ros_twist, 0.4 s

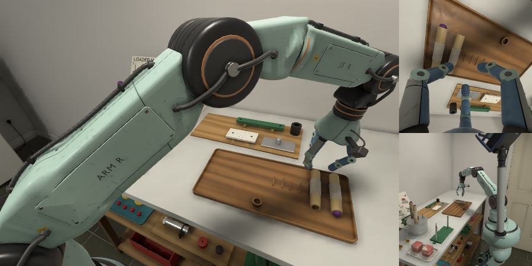R 479 -382 138, -3 16 -99, 11 98 15, 52, tips 0 -34 147, 30 17 146, -29 17 146. Base. Camera -19 -316 553, 70 42 -58, 45 -89 -9

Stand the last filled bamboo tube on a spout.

twist: {linear: {x: -0.029, y: -0.141, z: -0.102}, angular: {x: -0.30, y: -0.27, z: 0.31}}
gripper: {position: 0.052}
thumb: {thumb_x: 0.000, thumb_y: 0.000, thumb_z: 0.000}
index: {index_x: 0.000, index_y: 0.000, index_z: 0.000}
middle: {middle_x: 0.000, middle_y: 0.000, middle_z: 0.000}
cmd_vel: {linear: {x: 0.000, y: 0.000}, angular: {z: 0.000}}
